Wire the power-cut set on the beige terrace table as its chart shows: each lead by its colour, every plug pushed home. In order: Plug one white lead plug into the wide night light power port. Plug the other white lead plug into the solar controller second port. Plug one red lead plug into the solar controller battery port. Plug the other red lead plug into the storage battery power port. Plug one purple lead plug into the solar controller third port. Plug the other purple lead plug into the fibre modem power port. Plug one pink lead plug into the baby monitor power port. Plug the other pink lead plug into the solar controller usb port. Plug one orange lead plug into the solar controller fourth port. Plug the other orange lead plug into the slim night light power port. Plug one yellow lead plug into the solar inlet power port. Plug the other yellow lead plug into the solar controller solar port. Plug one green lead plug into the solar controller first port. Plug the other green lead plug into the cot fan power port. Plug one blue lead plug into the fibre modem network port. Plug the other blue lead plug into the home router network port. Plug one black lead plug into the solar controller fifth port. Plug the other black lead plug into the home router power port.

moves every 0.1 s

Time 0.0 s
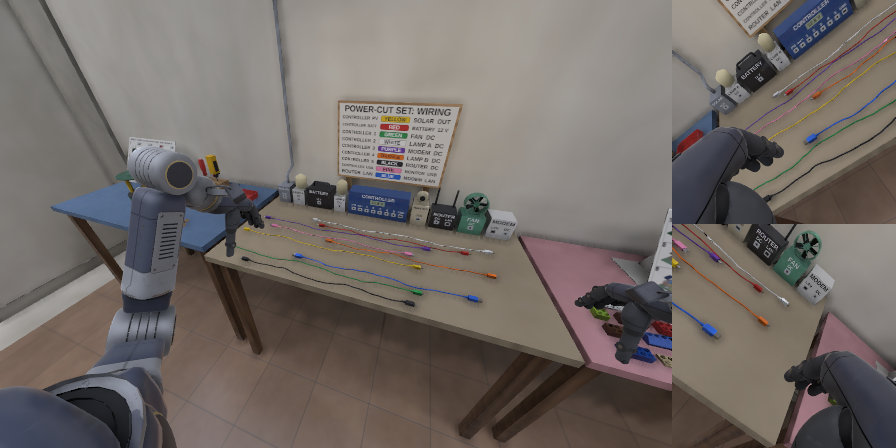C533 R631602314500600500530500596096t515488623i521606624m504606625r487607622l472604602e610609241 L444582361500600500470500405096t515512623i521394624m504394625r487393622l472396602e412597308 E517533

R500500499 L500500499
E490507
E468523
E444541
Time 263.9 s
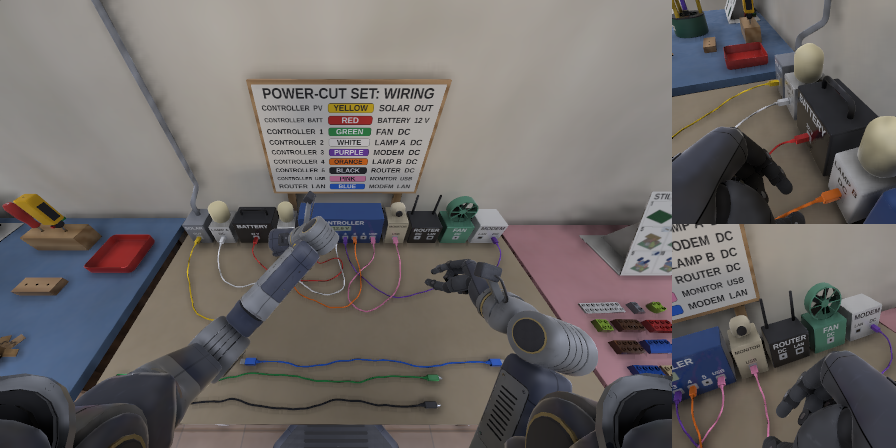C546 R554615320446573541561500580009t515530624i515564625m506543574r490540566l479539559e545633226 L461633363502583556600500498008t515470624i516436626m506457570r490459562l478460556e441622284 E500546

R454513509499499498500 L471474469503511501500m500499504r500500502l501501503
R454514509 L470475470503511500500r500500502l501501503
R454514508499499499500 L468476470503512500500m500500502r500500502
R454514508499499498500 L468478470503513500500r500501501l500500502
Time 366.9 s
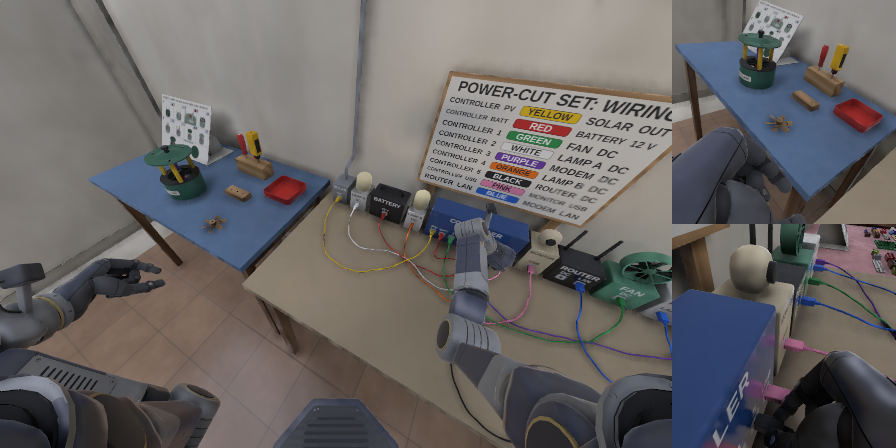C546 R634656364528585544584501446001t517536625i516558626m507545563r490543556l478542551e564620284 L406603312557570544561500421010t515471625i515435626m506457574r490460566l478461560e431632257 E500546

R497488492t500499500i500501500 L516510501500503501500
R493475486t500498500i500503500 L519511502500504501500
R487464480500497499500t500497500i499503499e496510485 L522514502499505501500
R483459476500494499500t499494500i499506500m500499504r500498504l500499503 L524515503499506501500
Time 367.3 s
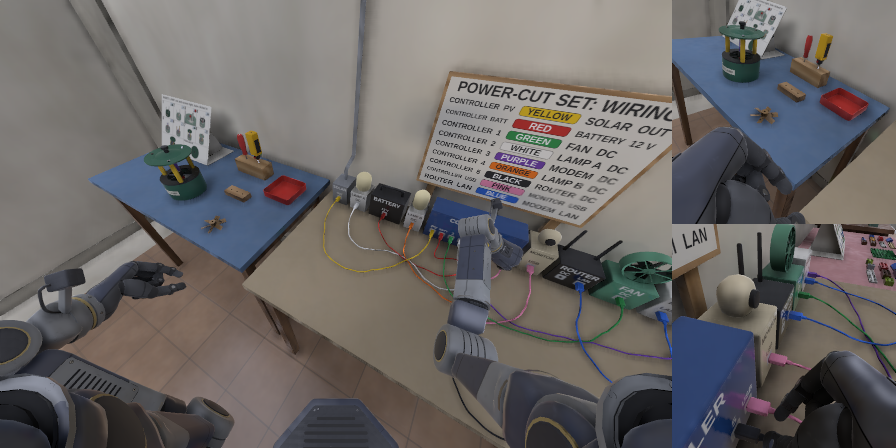C546 R629644357528585545585500448005t516533625i515561626m507545563r490543556l478542551e562623280 L415608314559571539556500417009t515470625i515436626m506457574r490460566l478461560e439634252 E500546

R482460472502489499500i499504499r500499503 L526516504499506502500
R482464471503483499500i500502499m500499508r500498507l501498506 L526516504499507502500
R482467472503481499500l500499503 L527515504499507502500
R483470473503481499500t499500500r500500504l500500503 L527515504499507502500
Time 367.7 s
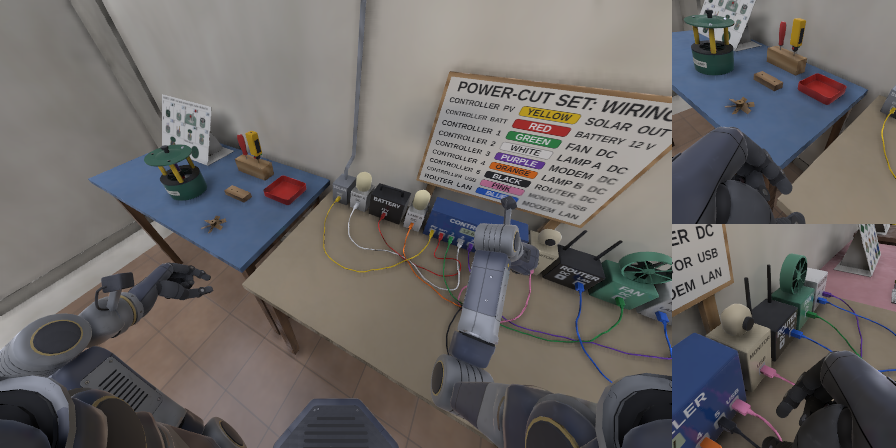C546 R621629346517582554595500470009t516529625i515565625m507543571r490541563l478540556e559630268 L426615316560573531547500412009t515470625i515436626m506457574r490460566l478461560e447635244 E500546

R484474475503481499500m500500502r500500502l500500502 L526516504499508501500
R485476476503481499500m499500502r500500502 L526515504500508501500
R486477477503481500500 L527515504500508502500
R486479478503481500500m500500502r500500502l500500501 L527516504499508503500
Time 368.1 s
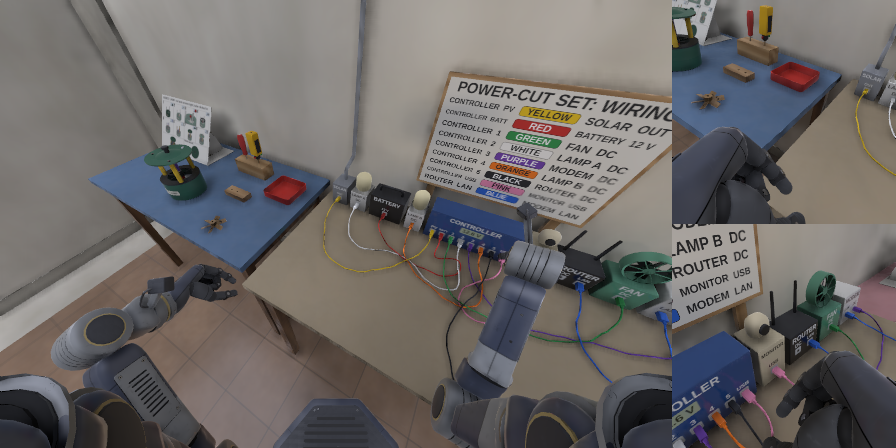C546 R614618336501580560600500498009t515529625i515565625m506543573r490541565l478540558e557633258 L438622317562575523535500406009t515470625i515436626m506457574r490460566l478461560e452634236 E500546

R486481478503481500500 L526516505499508502500
R486482479503481500500i500499500 L526516505500509502500
R487482479503481501500 L526516504500509502500
R488483480503481501500l501499501 L527516504499509502500
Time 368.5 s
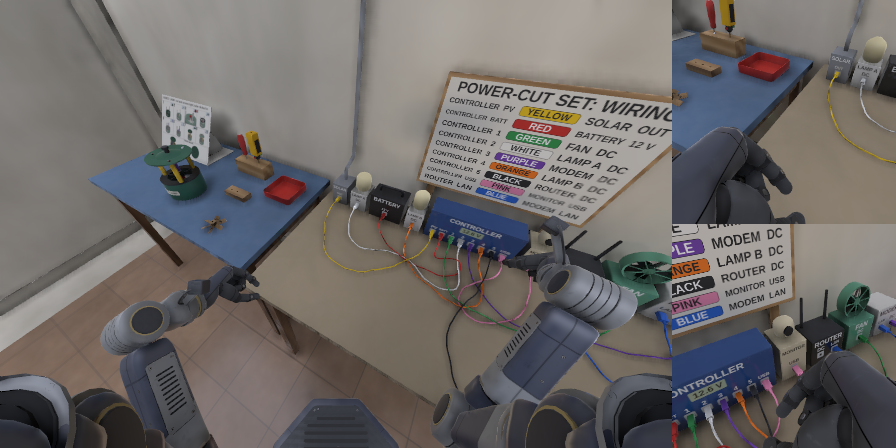C546 R607610327483577562596500527009t515529625i515564625m507543574r490541566l478540559e557634254 L450630319562577514522500403009t515470625i515436626m506457574r490460566l478461560e454634231 E500546

R488484481503481501500 L526516504500509503500
R487486482503480502500 L525516504500509503500
R488487482503480502500 L523516504500509502500
R489488483503481502500 L521515504500508502500
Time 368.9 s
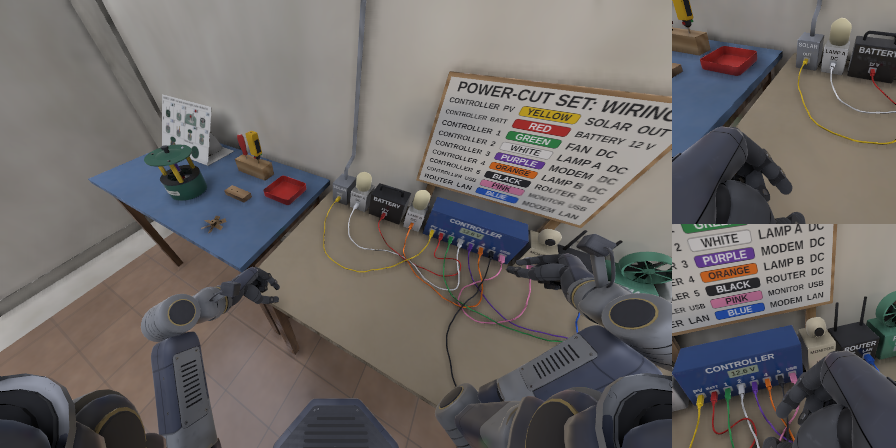C546 R601604319465574557585499553009t515529625i515564625m507543574r490541566l479539560e560633256 L460637321560580505509500400009t515470625i515436626m506457574r490460566l478461560e453633228 E500546

R489490484503481502500 L518514503500507502500
R490492485502481502500 L515512502500506502500
R492494488502484502500 L511510502500505501500
R494497491501487502500 L508510501500505501500
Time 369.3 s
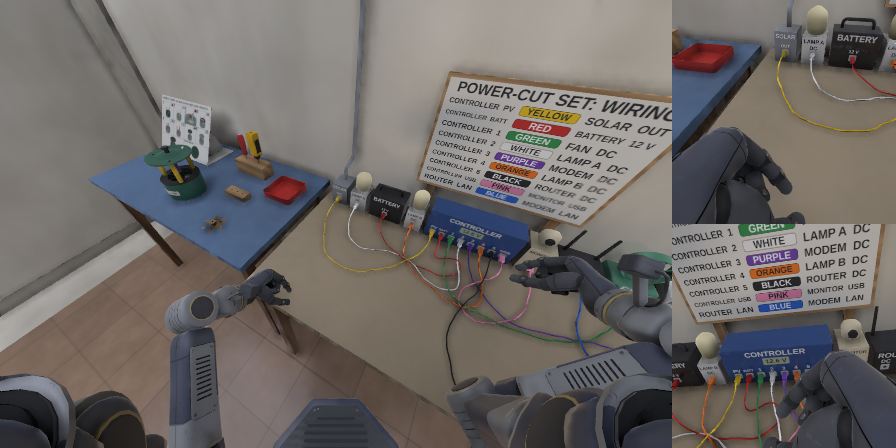C546 R596601313449571549569499573009t515529625i515564625m507543574r490541566l479539560e565631259 L466642322558581499499500400009t515470625i515436626m506457574r490460566l478461560e452633228 E500546

R495501494501491502500 L505509501
R496503495501494501500 L503507500500501501500
R498502497500497501500 L501504499
hold
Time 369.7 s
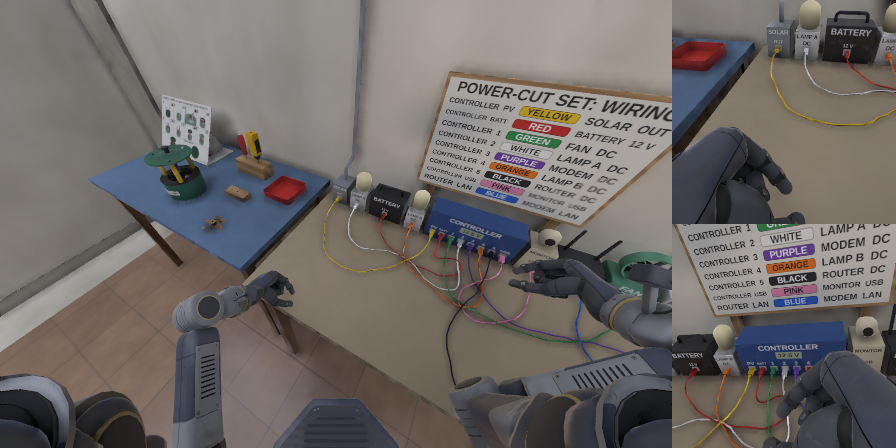C546 R595602311444570545563500578009t515529625i515564625m507543574r490541566l479539560e566631260 L468645322557582498497500400009t515470625i515436626m506457574r490460566l478461560e452633227 E500546

hold
L500500500
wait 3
R499501500
hold
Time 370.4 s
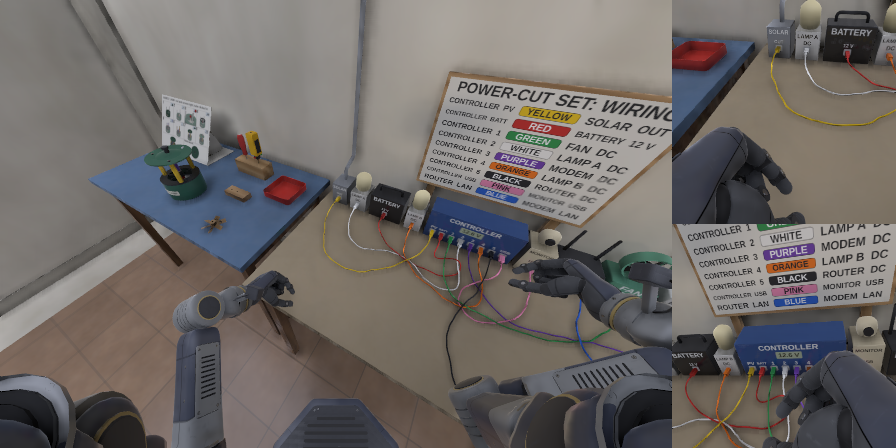C546 R595602311444570545563500578009t515529625i515564625m507543574r490541566l479539560e566631260 L468645322557582498498500400009t515470625i515436626m506457574r490460566l478461560e452633227 E500546

hold
R500499499
hold
B499498499
B496493498
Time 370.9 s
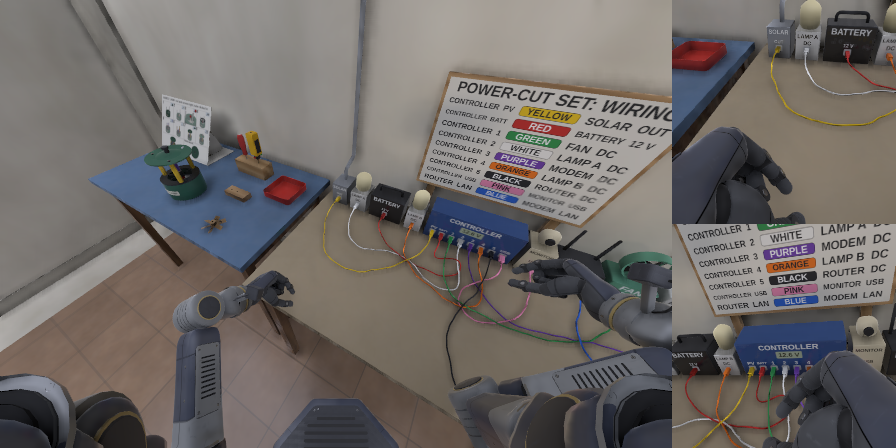C546 R595602311444570545563500578009t515529625i515564625m507543574r490541566l479539560e567631259 L468645322557582498498500400009t515470625i515436626m506457574r490460566l478461560e452633227 E500546

B491486495
B487479492
L502499497501500500500 B482472490
B478465488
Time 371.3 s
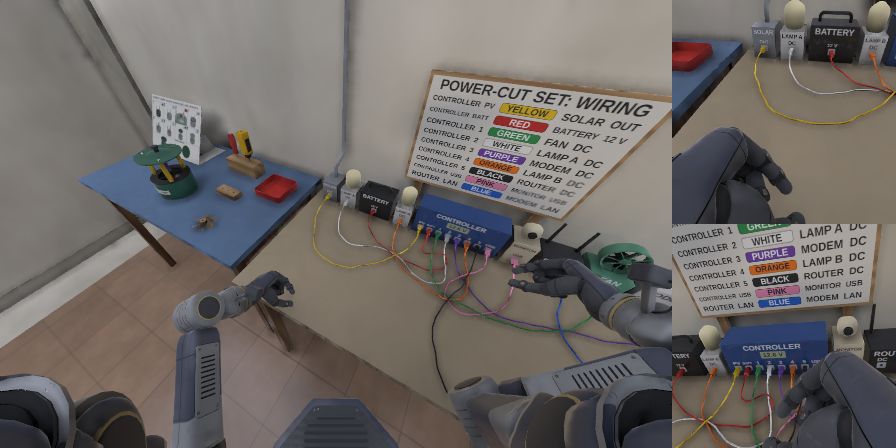C546 R595602311445570545563500578009t515529625i515564625m507543574r490541566l479539560e567631259 L468645322557582498497500400009t515470625i515436626m506457574r490460566l478461560e452633227 E500546

B474460486
B472455484
B469450482
B466447481
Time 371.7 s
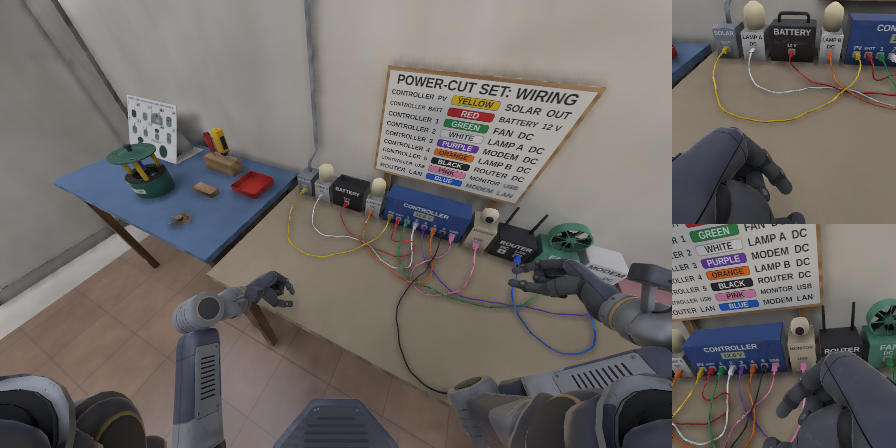C546 R595602311445570545563500578009t515529625i515564625m507543574r490541566l479539560e567631259 L468645322557582499498500400009t515470625i515436626m506457574r490460566l478461560e453633227 E500546

B464444480
B463442479
B462441478
B462442478
